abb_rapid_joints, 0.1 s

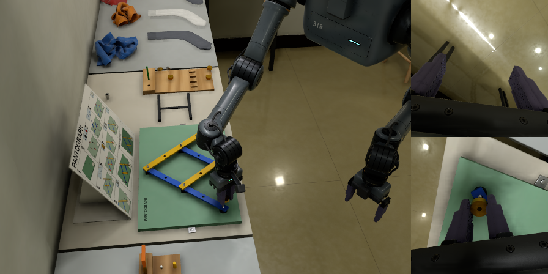R joints 36 -5 -26 52 -69 -79 -172, 515 -14 89, 0 0 -100, 100 -7 0, 24. L joints -31 -3 9 130 14 -99 -23, 243 312 129, 0 0 -100, 0 100 0, 94. Torso joints 536. Base. Camera 1176 668 1220, -48 -56 -67, -76 65 0
T_ROB_R: MoveAbsJ [35.6,-5.3,-26.0,51.6,-69.4,-78.6,-172.4], vmax, fine, tool0;
T_ROB_R: g_MoveTo 23.9;
T_ROB_L: MoveAbsJ [-31.3,-3.2,9.1,130.0,13.6,-98.8,-22.9], vmax, fine, tool0;
T_ROB_L: g_MoveTo 94.0;
Set_torso [536.5];
Set_base [0.0,0.0,0.0];

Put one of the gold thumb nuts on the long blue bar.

T_ROB_R: MoveAbsJ [35.7,-5.4,-26.2,51.5,-69.1,-78.4,-172.5], vmax, fine, tool0;
T_ROB_R: g_MoveTo 0.3;
T_ROB_L: MoveAbsJ [-31.2,-3.2,9.4,130.0,13.6,-98.9,-23.1], vmax, fine, tool0;
Set_base [-0.3,-2.4,0.0];
